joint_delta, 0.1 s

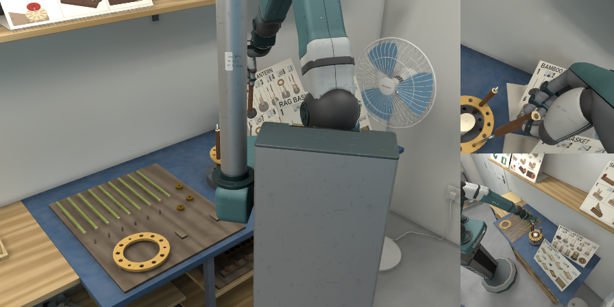R joints -26 26 109 9 0, 570 261 1232, 0 0 -100, 90 43 0, 7, tips 15 35 124, 24 55 125, 7 58 125. Torso joints 888. Base. Camera -846 -12 1764, 85 21 -48, 23 -97 -2

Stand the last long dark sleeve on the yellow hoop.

R500502500498499493t500508498i500497499m500496498
